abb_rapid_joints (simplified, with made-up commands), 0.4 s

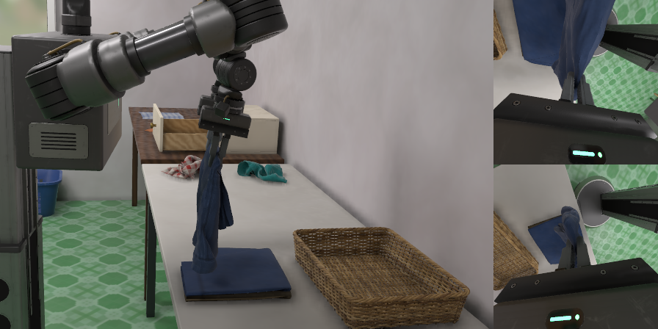R joints 115 14 -100 123 -70 28 110, 372 -84 351, -17 -1 -99, -99 0 17, 6. L joints 116 15 -100 123 -69 28 -69, 372 88 351, -17 0 -99, -99 0 17, 8. Torso joints 802. Base. Camera 298 -1339 666, 11 96 -24, 99 -10 6
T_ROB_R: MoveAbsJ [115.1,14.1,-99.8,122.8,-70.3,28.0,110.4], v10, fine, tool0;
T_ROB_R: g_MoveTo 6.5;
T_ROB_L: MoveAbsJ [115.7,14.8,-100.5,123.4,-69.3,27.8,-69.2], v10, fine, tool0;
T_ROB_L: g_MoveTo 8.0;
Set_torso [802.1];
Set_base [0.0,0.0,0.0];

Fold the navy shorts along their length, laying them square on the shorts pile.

T_ROB_R: MoveAbsJ [115.9,14.2,-100.9,122.9,-69.2,28.1,110.2], v80, fine, tool0;
T_ROB_R: g_MoveTo 4.2;
T_ROB_L: MoveAbsJ [115.9,14.4,-100.4,123.1,-69.5,28.0,-69.1], v80, fine, tool0;
T_ROB_L: g_MoveTo 5.4;
Set_base [0.0,0.0,4.8];
